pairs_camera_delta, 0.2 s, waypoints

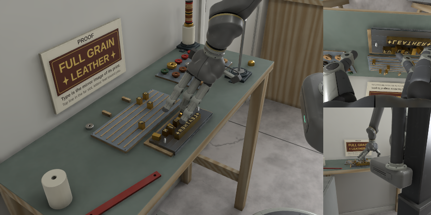R 107 -33 1030, -21 68 70, -58 49 -65, 111, tips 0 -68 176, 30 123 159, 0 66 178, -30 125 157. Base. Camera 631, -3 -82 -57

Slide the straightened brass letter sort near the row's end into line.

position x=-9 y=+6 z=-11 rotation rx=-1.2 ry=+1.0 rz=-1.3 grip=-18 thumb thumb_x=+0 thumb_y=+9 thumb_z=+0 index index_x=+0 index_y=+2 index_z=-2 middle middle_x=+0 middle_y=-11 middle_z=+0 ring ring_x=+0 ring_y=-1 ring_z=+0 | base forward=+0 left=+0 turn_left=+0.0
